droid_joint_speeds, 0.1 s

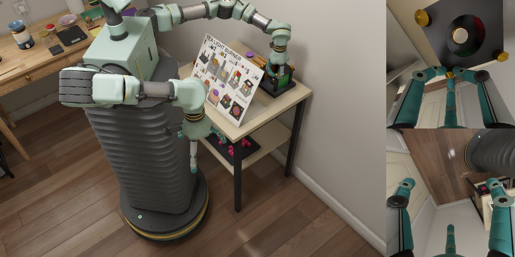R joints -17 137 15 116 -73 77 99, 390 -347 391, 0 0 -100, 0 100 0, 142, tips 0 -82 147, 71 41 147, -71 41 147. L joints 86 38 -105 61 -109 86 52, 611 344 131, 0 0 -100, 57 82 0, 13, tips 0 13 146, 13 -10 146, -13 -6 146. Torso joints 451. Base. Camera 599 -975 1235, -22 63 -75, 97 22 -10

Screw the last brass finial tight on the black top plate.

[0.00, 0.00, 0.00, 0.00, 0.00, 0.00, 0.00, 0.00, 0.000, 0.000, 0.000, 0.000, 0.000, 0.000, 0.000, 0.000, 0.000, 0.07, 0.00, -0.14, 0.03, 0.10, -0.09, -2.15, 1.00, 0.000, 0.000, 0.000, 0.000, 0.000, 0.000, 0.000, 0.000, 0.000, 0.000, 0.000, 0.000, 0.00]
